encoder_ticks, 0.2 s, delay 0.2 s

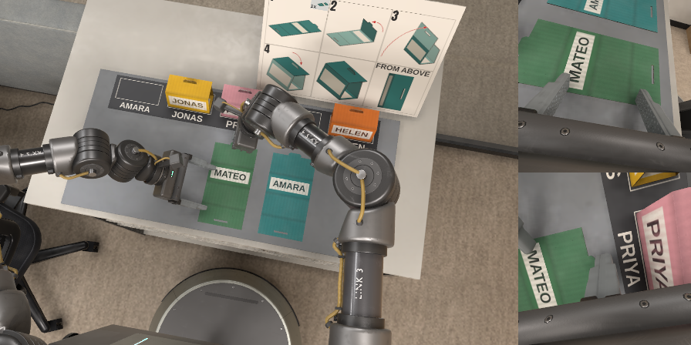R joints 91 3 -112 67 -51 16 -108, 599 22 799, 1 34 -94, 100 -2 0, 0. L joints 77 42 -105 110 -26 7 -119, 458 75 801, -2 -77 -64, -100 2 0, 90. Torso joints 661. Base. Camera 269 -106 1879, 22 5 -97, 17 -99 -1
3081,2078,776,2813,1467,2231,814,0,2921,2522,853,3298,1753,2125,691,90,661,0,0,2048

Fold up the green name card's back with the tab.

3087,2087,783,2841,1463,2219,828,0,2917,2520,851,3294,1752,2122,687,90,660,0,0,2048
